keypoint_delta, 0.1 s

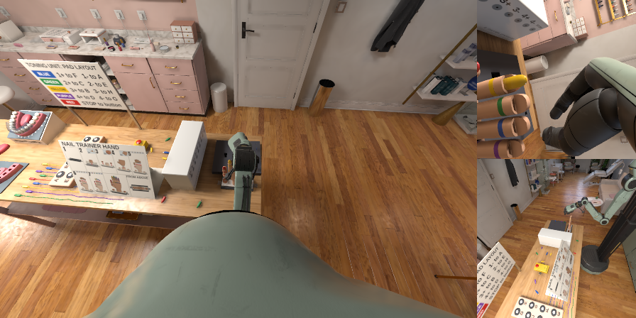R 29 640 497, 39 84 38, -52 -14 84, 6, tips 19 38 149, 21 74 150, 8 53 89, -13 49 79. Base. Head -6 55. Camera 1722, 0 82 57, 100 0 0

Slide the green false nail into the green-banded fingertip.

R526519503481505509474505505t500500500i499499500m500500500r500500500 B500500500 E499500
